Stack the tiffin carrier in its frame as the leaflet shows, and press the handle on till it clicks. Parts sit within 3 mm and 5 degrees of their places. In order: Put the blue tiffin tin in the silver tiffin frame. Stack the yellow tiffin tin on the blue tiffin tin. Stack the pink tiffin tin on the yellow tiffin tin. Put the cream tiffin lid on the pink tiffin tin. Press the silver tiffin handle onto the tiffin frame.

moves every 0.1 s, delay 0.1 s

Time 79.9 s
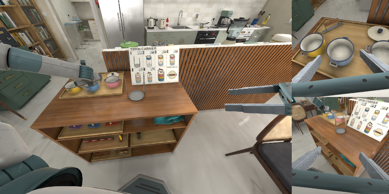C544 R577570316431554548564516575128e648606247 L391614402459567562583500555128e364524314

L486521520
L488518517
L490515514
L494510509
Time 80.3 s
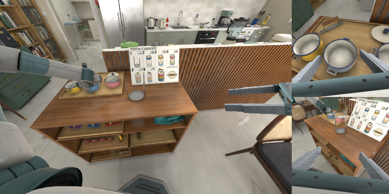C544 R577570316431554548564516575128e648606246 L387621409459567562583500556128e365527317

hold
hold
hold
L499499499
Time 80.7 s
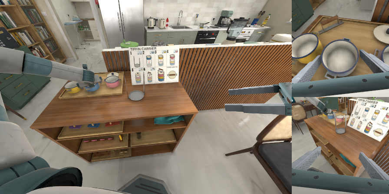C544 R577570316431554548564516575128e648606247 L385624411459567562583500555128e366529318

L499499499500500500460
L499499499500500500460
L500499499500500500460
L500499499500500500490
L500499499500500500490
L500499499500500500490
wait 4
L501488499
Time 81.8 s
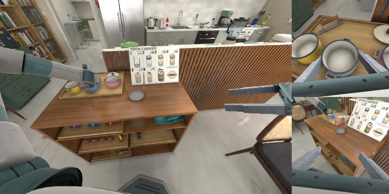C544 R577570316431554548564516575128e648606247 L385624411459567562583500555109e366529318

L503477498500501500500
L510460497500504500500
L518450495500508500500
L532445492500514500500
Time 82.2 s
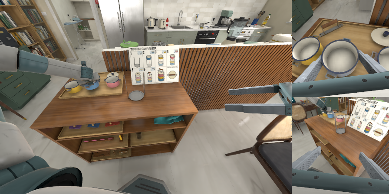C544 R577570316431554548564516575128e648606246 L387617411460567563584500554109e365527316

L544447490500519500500
L553450488500523500500
L557454487500525500500e497477483
L558455486501525500500
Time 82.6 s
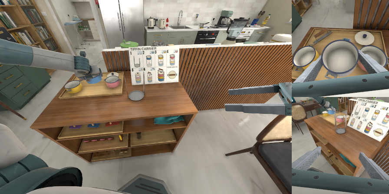C544 R577570316431554548564516575128e648606247 L400601408474567569593500536109e362519309

L559455486501526500500
L560456485500526500500
L560456485500526500500
L560457485500526500500
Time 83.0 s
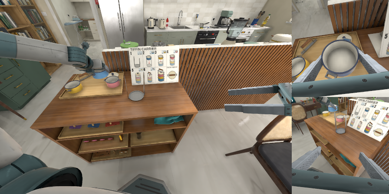C544 R577571316431554548564516575128e648606246 L418588404493567574600500509109e361513304

L561459484500526500500
L562464483500526500500
L563470482500526499500
L565478481500526499500
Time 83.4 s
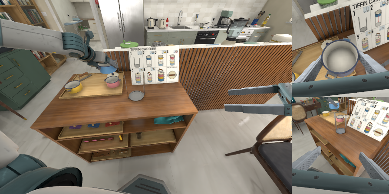C544 R577571316431554548564516575128e647606246 L437576400514567573598501481109e363506301

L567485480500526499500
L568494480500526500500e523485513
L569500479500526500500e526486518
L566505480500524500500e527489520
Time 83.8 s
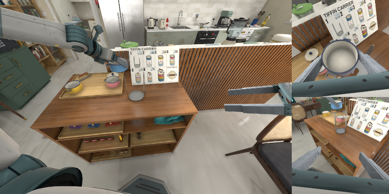C544 R577571316431554548564516575128e648606247 L458572394533567566589500455109e368500302

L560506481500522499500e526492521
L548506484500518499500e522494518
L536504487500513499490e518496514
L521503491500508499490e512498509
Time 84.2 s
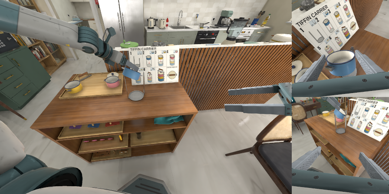C544 R577571316431554548564516575128e647606246 L476574389547567557577500436099e376497308

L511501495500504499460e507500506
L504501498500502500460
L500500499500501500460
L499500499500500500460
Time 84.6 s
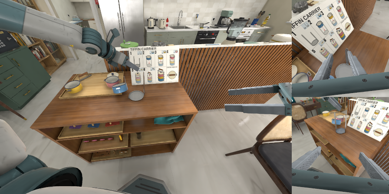C544 R577571316431554548564516575128e647606246 L480574387550567554573500432034e378496310

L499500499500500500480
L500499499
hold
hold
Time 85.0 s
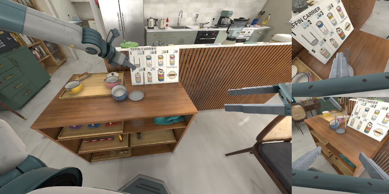C544 R577571316431554548564516575128e647606246 L480574387550567554573500432000e379496310

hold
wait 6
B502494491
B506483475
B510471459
